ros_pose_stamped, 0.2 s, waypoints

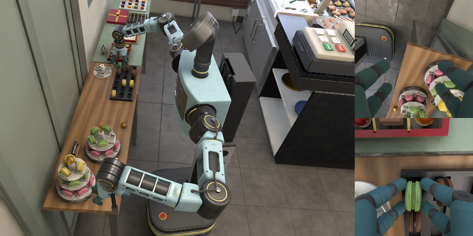R 349 -628 40, 0 0 -100, -98 18 -1, 16, tips 19 -17 131, 19 16 131, -19 16 131, -19 -18 131. L 411 372 241, 2 -20 -98, 99 11 0, 63, tips 19 40 131, 19 -40 131, -19 -40 131, -19 40 131. Base. Camera 378 896 1203, -19 -66 -73, -98 16 11
right_pose: {position: {x: 0.3495, y: -0.6278, z: 0.0399}, orientation: {x: -0.639, y: 0.769, z: -0.003, w: 0.001}}
right_gripper: {position: 0.0162}
right_thumb: {thumb_x: 0.0186, thumb_y: -0.0167, thumb_z: 0.1312}
right_index: {index_x: 0.0186, index_y: 0.0158, index_z: 0.1312}
right_middle: {middle_x: -0.0186, middle_y: 0.0158, middle_z: 0.1313}
right_ring: {ring_x: -0.0186, ring_y: -0.0183, ring_z: 0.1311}
left_pose: {position: {x: 0.4112, y: 0.3721, z: 0.2415}, orientation: {x: 0.662, y: 0.742, z: -0.068, w: 0.077}}
left_gripper: {position: 0.0634}
left_thumb: {thumb_x: 0.0185, thumb_y: 0.0398, thumb_z: 0.1310}
left_index: {index_x: 0.0186, index_y: -0.0398, index_z: 0.1315}
left_middle: {middle_x: -0.0186, middle_y: -0.0398, middle_z: 0.1315}
left_ring: {ring_x: -0.0186, ring_y: 0.0396, ring_z: 0.1313}
base: {forward: 0.0000, left: 0.0000, turn_left: 0.000}

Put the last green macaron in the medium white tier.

right_pose: {position: {x: 0.3484, y: -0.6172, z: 0.0720}, orientation: {x: -0.639, y: 0.769, z: -0.002, w: 0.001}}
right_gripper: {position: 0.0015}
right_thumb: {thumb_x: 0.0185, thumb_y: -0.0141, thumb_z: 0.1303}
right_index: {index_x: 0.0186, index_y: 0.0116, index_z: 0.1297}
right_middle: {middle_x: -0.0186, middle_y: 0.0117, middle_z: 0.1298}
right_ring: {ring_x: -0.0186, ring_y: -0.0144, ring_z: 0.1301}
left_pose: {position: {x: 0.4111, y: 0.3721, z: 0.2415}, orientation: {x: 0.662, y: 0.742, z: -0.068, w: 0.078}}
left_thumb: {thumb_x: 0.0185, thumb_y: 0.0397, thumb_z: 0.1314}
left_index: {index_x: 0.0186, index_y: -0.0402, index_z: 0.1315}
left_middle: {middle_x: -0.0186, middle_y: -0.0402, middle_z: 0.1315}
left_ring: {ring_x: -0.0186, ring_y: 0.0400, ring_z: 0.1314}
base: {forward: 0.0000, left: 0.0001, turn_left: 0.000}
